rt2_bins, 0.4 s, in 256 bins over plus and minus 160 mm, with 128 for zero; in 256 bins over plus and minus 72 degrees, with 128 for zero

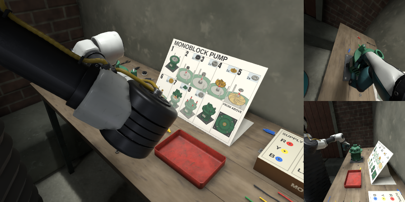R 368 -324 184, -3 7 -100, 96 29 -1, 9, tips 18 30 106, 18 64 108, 6 44 74, -10 40 66, -21 39 59. Base. Camera -301 -446 592, 82 -7 -57, -10 -100 -1

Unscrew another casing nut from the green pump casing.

0 183 123 167 121 127 80 231 128 128 128 128 128 128 128 128 128 128 128 128 128 128 128 128 128 128
